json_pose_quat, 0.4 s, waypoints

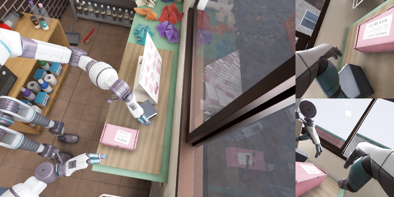R 569 -124 983, 74 27 -62, 58 23 78, 23, tips 21 28 153, 22 88 155, 9 55 93. L 729 193 938, 30 29 -91, -69 72 0, 119, tips 21 31 142, 30 -147 143, 6 -148 143. Base. Camera 730 -200 1949, 3 44 -90, 98 16 11
{"right": {"position": [0.569, -0.124, 0.983], "rotation": [0.251, 0.510, 0.742, 0.356], "gripper": 0.023, "thumb": [0.021, 0.028, 0.153], "index": [0.022, 0.088, 0.155], "middle": [0.009, 0.055, 0.093]}, "left": {"position": [0.729, 0.193, 0.938], "rotation": [0.199, -0.364, 0.906, 0.083], "gripper": 0.119, "thumb": [0.021, 0.031, 0.142], "index": [0.030, -0.147, 0.143], "middle": [0.006, -0.148, 0.143]}, "base": [0.000, 0.000, 0.000]}

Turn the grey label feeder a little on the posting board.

{"right": {"position": [0.569, -0.124, 0.982], "rotation": [0.250, 0.511, 0.742, 0.355], "thumb": [0.021, 0.029, 0.153]}, "left": {"position": [0.750, 0.212, 0.881], "rotation": [0.208, -0.354, 0.908, 0.080], "index": [0.030, -0.146, 0.142]}}
